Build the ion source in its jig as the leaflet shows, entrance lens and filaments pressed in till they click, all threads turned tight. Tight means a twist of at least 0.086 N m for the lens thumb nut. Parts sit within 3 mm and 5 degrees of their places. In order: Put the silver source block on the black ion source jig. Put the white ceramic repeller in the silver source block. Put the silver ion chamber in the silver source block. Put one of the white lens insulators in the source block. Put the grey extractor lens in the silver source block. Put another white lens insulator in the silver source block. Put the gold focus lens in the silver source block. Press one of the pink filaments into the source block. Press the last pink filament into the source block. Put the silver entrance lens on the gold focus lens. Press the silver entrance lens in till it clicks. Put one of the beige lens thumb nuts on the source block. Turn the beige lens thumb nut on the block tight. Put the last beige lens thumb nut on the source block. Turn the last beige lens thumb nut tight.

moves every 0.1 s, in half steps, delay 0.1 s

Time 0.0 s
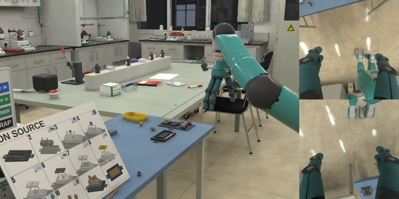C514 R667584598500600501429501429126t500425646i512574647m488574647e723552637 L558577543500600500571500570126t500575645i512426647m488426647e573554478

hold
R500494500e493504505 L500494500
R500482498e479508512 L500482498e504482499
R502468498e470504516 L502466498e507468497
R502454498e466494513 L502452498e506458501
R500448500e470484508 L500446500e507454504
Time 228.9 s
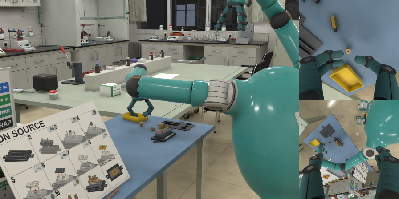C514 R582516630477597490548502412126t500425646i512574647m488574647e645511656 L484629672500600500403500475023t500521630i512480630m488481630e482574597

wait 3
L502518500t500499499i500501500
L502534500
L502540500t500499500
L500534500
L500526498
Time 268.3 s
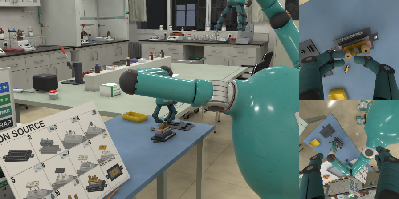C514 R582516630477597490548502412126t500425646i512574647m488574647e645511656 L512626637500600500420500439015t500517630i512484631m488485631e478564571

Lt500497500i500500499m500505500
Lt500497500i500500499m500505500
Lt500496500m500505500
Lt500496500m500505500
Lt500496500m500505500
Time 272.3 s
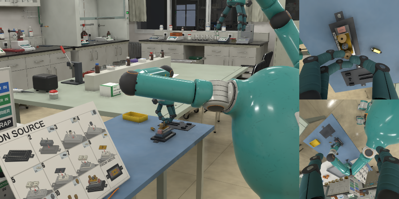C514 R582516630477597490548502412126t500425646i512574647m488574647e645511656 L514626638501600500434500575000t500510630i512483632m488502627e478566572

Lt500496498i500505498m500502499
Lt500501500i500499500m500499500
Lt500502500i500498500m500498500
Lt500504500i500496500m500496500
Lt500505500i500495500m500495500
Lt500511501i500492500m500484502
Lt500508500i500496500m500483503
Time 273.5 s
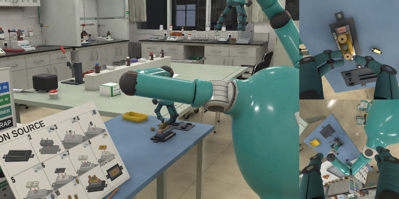C514 R582516630477597490548502412126t500425646i512574647m488574647e645511656 L514626638501600500434500575023t500521629i512480631m488481630e478566572

Li500501500
L500500500500494500500
L498500502500460500500
L496500501500422500500
L496500501500402500500
L496500499500400500500e502490498
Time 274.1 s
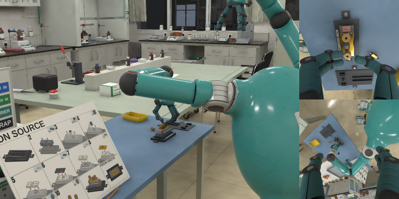C514 R582516630477597490548502412126t500425646i512574647m488574647e645511656 L513626638501600500410500544023t500521629i512480631m488481631e478566572

L495500497500400500500
L495500497500398500500
L497500495500400500500
L497500497500408500500
L498500498500442500500
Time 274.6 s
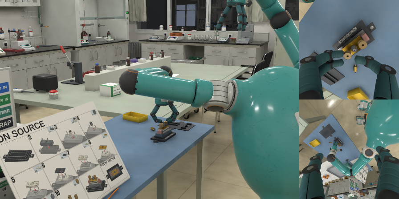C514 R582516630477597490548502412126t500425646i512574647m488574647e645511656 L512626637500600501411500455023t500521629i512480631m488481631e478564570

hold
L500500500498496500500
hold
hold
hold
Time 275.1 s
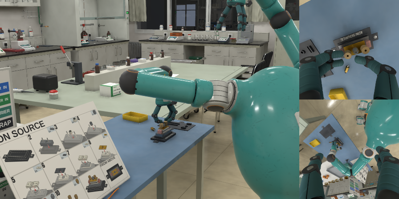C514 R582516630477597490548502412126t500425646i512574647m488574647e645511656 L512626637500600500420500440023t500521629i512480631m488481631e478564571

Lt500495500i500505500m500505500
hold
Li500505500m500505500
Lt500497500i500500499m500505500
Lt500497500i500499499m500505500
Lt500497500m500505500
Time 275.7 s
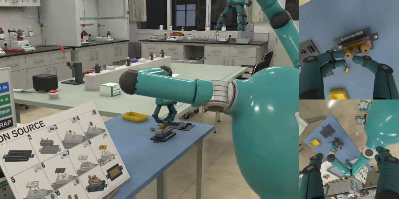C514 R582516630477597490548502412126t500425646i512574647m488574647e645511656 L512626637500600500420500440013t500515630i512483631m488487631e478564571

Lt500497500m500505500
Lt500496500m500505500
Lt500496500m500505500
Lt500496500m500505500
Lt500499499i500502500m500502499
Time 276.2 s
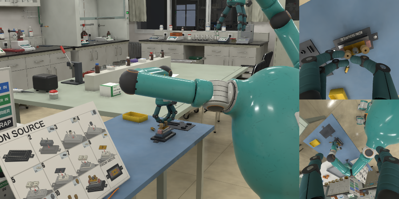C514 R582516630477597490548502412126t500425646i512574647m488574647e645511656 L512626637500600500420500440006t500511630i512482630m488494631e478564571

Lt500495496i500506498m500504497
Lt500492493i500509496m500506495
Lt500491493
Lt500493496i500508497m500503499
Lt500494496i500507497
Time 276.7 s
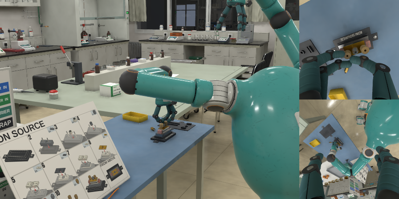C514 R582516630477597490548502412126t500425646i512574647m488574647e645511656 L512626637500600500420500440001t500510629i512483630m488500628e478564571

hold
Lt500493495i500508496m500502499
Lt500494496i500507497m500501500
L502500500500506500500i500508497
L502500500500516500500
L504500501500524500500t500492495i500509496m500502499
L504500501500526500500t500490494i500510496m500503498
L502500500500526500500t500492495i500509496m500502499
L502502502500526500500t500490494i500510495m500503498
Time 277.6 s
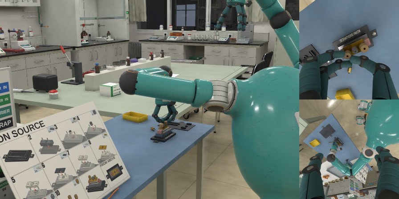C514 R582516630477597490548502412126t500425646i512574647m488574647e645511656 L512626637500600500411500455001t500510629i512483631m488500628e478564571

L502502502500526500500t500489492i500512494m500504497
L502502502500526500500t500488492i500513494m500505497
L503500503500526500500t500486491i500514493m500506496
L503500503500526500500t500486490i500515492
L503500503502526500500t500485490i500516492m500507495
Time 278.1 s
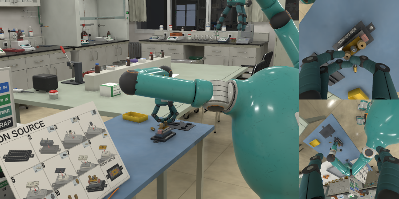C514 R582516630477597490548502412126t500425646i512574647m488574647e645511656 L512626637500600500403500477000t500509629i512483631m488501628e478565571

L503500503502526500500
L503500505500526500500
L503502505500526500500
L503502505500522500500
L503500503500516500500
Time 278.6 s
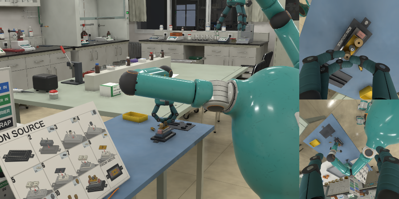C514 R582516630477597490548502412126t500425646i512574647m488574647e645511656 L512626638500600500400500500000t500509629i512483631m488501628e478565571

L503500503500512500500
L503502503502510500500
L503502503502510500500
L503502503500510500500
hold
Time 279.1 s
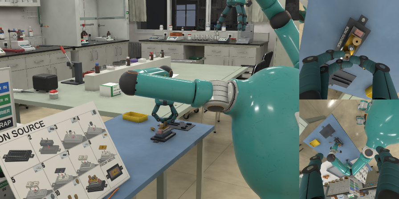C514 R582516630477597490548502412126t500425646i512574647m488574647e645511656 L512626638500600500400500510000t500509629i512483631m488501628e478565571

hold
L500500500500500500500
hold
hold
hold
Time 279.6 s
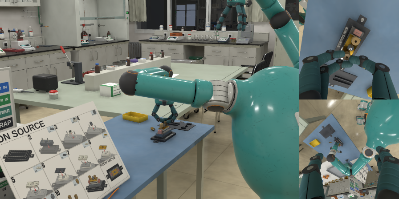C514 R582516630477597490548502412126t500425646i512574647m488574647e645511656 L512626638500600500401500511000t500509629i512483631m488501628e478565571

L500500500t500485489i500517490
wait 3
Lt500486490i500516491m500507495
L502500502t500493496i500508496m500503498
L503500503500502500500t500501500i500501500m500499500
Lt500502500i500498500m500498500
L503502503t500504500i500497500m500496500
Lt500504500i500495500m500496500
Lt500509500i500491500m500486501
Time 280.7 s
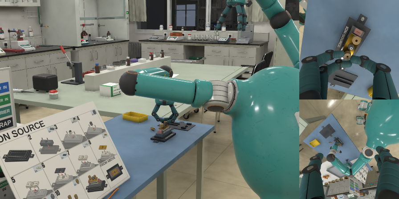C514 R582516630477597490548502412126t500425646i512574647m488574647e645511656 L513626638500600500401500512006t500512629i512481631m488498628e478566572

L500500500t500518500i500484503m500478502
Lt500521502i500478514m500470506
Lt500519509i500478514m500472515
Lt500518514i500487510
Li500495504
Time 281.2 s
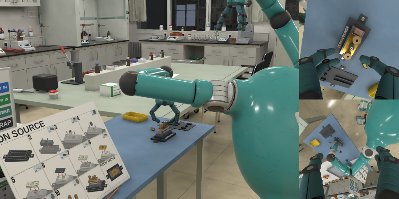C514 R582516630477597490548502412126t500425646i512574647m488574647e645511656 L513626638500600500401500512062t500538638i512454645m488463641e478566572

Li500502502m500494504
Li500503500
Li500503499
hold
Lt500499500
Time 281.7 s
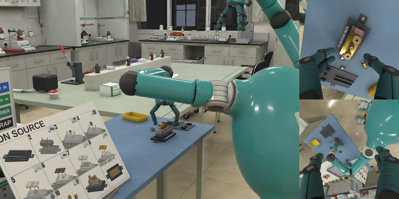C514 R582516630477597490548502412126t500425646i512574647m488574647e645511656 L513626638500600500401500512070t500544644i512457645m488457645e478566572

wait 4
L500490500
L500472500
L505454497
L514438493
L530430482
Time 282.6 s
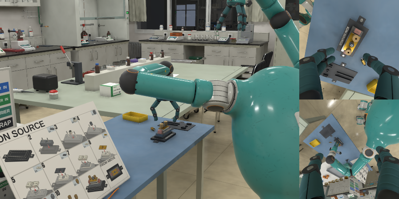C514 R582516630477597490548502412126t500425646i512574647m488574647e645511656 L514617637500600500401500512070t500544644i512457645m488457645e478563572

L547428473
L551434470
L547444473
L538458477
L528470484
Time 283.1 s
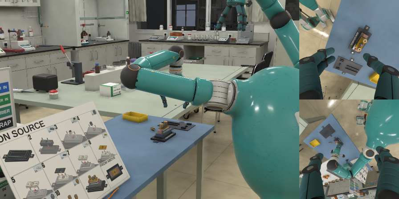C514 R582516630477597490548502412126t500425646i512574647m488574647e645511656 L526601630499600500401499512070t500544644i512457645m488457645e479559574

L516482491
L507492497500500498500
hold
hold
hold
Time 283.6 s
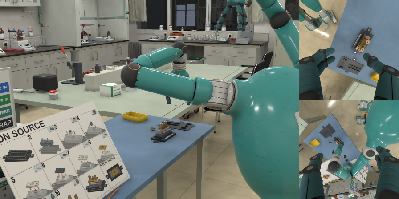C514 R582516630477597490548502412126t500425646i512574647m488574647e645511656 L528598629500600500401500512070t500544644i512457645m488457645e479559575

hold
hold
hold
hold
hold
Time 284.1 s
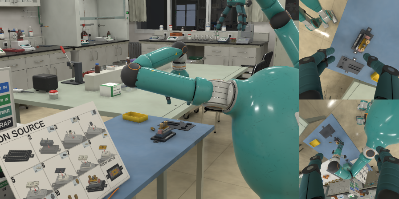C514 R582516630477597490548502412126t500425646i512574647m488574647e645511656 L528599629500600500401500512070t500544644i512457645m488457645e479559575

hold
hold
hold
hold
hold
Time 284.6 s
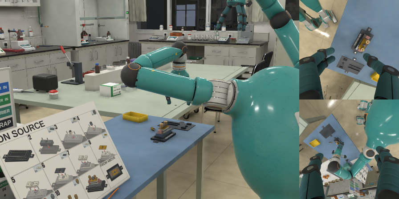C514 R582516630477597490548502412126t500425646i512574647m488574647e645511656 L528599629500600500401500512070t500544644i512457645m488457645e479559575

done
